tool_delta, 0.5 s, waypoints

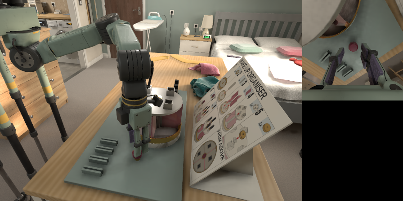R -40 379 370, -1 100 1, 55 1 -84, 46. Base. Camera 458, 1 52 85, 100 -1 0

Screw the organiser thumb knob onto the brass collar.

R500501531499500499494
